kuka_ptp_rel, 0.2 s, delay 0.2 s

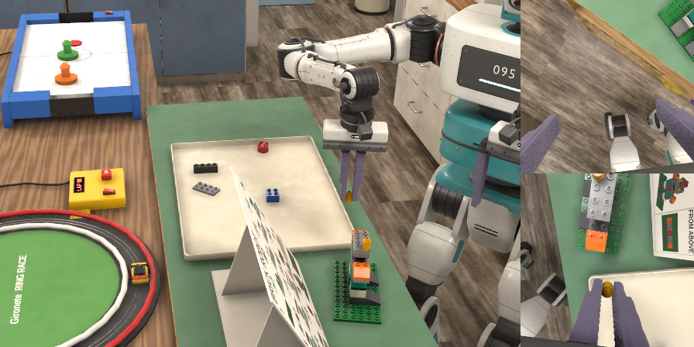R joints 81 42 -73 107 87 -103 30, 438 -183 171, -1 0 -100, 55 -84 0, 14. L joints 107 39 -89 108 -74 97 -110, 414 151 253, 0 0 -100, 0 -100 0, 128. Torso joints 329. Base. Camera 1664 483 1042, -69 -51 -51, -60 80 2

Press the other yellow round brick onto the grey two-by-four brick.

R: PTP_REL {A1 0.55, A2 -5.92, A3 -0.40, A4 -6.86, A5 -1.07, A6 0.08, A7 -1.01}
R: GRIP(0.3)
L: PTP_REL {A1 -0.06, A2 0.03, A3 -0.03, A4 0.06, A5 -0.06, A6 -0.06, A7 0.02}
